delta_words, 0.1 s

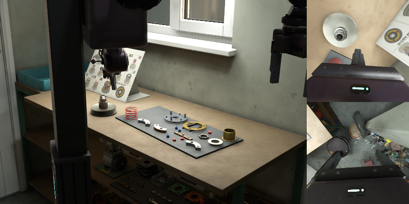R 315 239 857, 0 100 0, 33 0 -94, 110. L -197 543 1889, 9 98 17, 30 -19 93, 0. Base. Camera 1466, 0 31 95, 100 0 0

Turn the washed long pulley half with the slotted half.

R right 0 tipaway 0 L left 27 up 13 near 18 tipnear 5 ccw 2 tipleft 2 B500500500
